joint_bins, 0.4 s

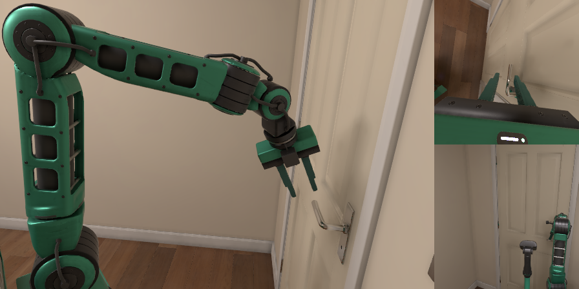R joints 16 -1 -17 111 -18 40 113, 768 -294 1086, 51 -6 -86, 63 -66 42, 42. Camera 192 -653 1424, 60 73 -33, 78 -63 2

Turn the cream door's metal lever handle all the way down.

127 130 129 127 131 129 126 85
